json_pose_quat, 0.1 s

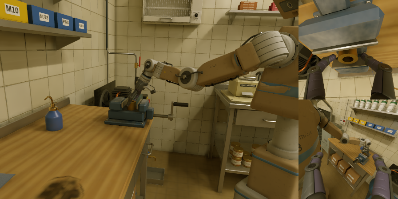R 274 -106 1273, 9 99 -14, 97 -5 25, 126, tips 0 -74 146, 0 74 147. L 643 391 995, 39 27 -88, -58 82 0, 64, tips 0 41 146, 0 -40 146. Camera -278 972 1296, 77 -59 -25, -60 -80 5
{"right": {"position": [0.274, -0.106, 1.273], "rotation": [0.377, -0.490, -0.576, -0.534], "gripper": 0.126, "thumb": [0.000, -0.074, 0.146], "index": [0.000, 0.074, 0.147]}, "left": {"position": [0.643, 0.391, 0.995], "rotation": [0.232, -0.293, 0.925, 0.074], "gripper": 0.064, "thumb": [0.000, 0.041, 0.146], "index": [0.000, -0.040, 0.146]}}

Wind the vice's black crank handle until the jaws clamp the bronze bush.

{"right": {"rotation": [0.377, -0.490, -0.576, -0.535]}, "left": {"position": [0.636, 0.385, 1.037], "rotation": [0.234, -0.296, 0.924, 0.062], "gripper": 0.057, "thumb": [0.000, 0.039, 0.146], "index": [0.000, -0.037, 0.146]}}
